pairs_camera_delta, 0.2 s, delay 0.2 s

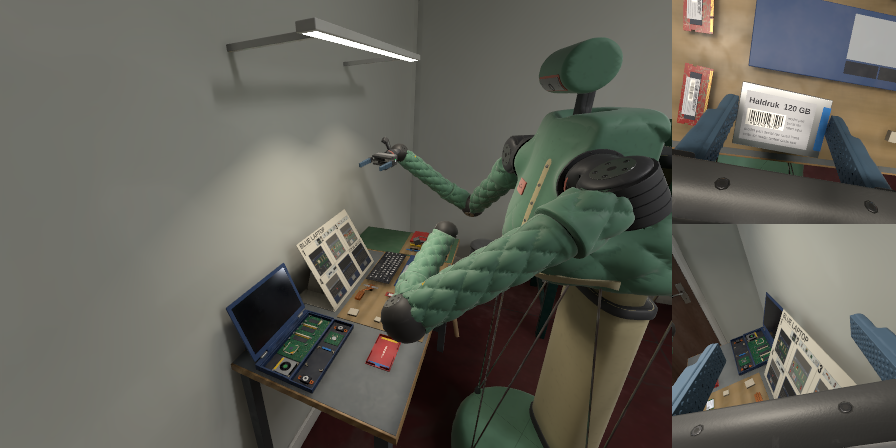R 160 -261 1380, -72 43 -55, -68 -26 68, 110. L 367 204 1253, -21 83 52, 51 -36 78, 77. Base. Camera 771, -6 -92 -38

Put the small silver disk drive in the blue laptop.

R: position x=-1 y=+0 z=-1 rotation rx=+0.1 ry=+0.0 rz=+0.0 | L: position x=-80 y=+19 z=-63 rotation rx=+0.1 ry=-0.6 rz=-0.3 grip=-9 | base forward=+0 left=+0 turn_left=+0.0
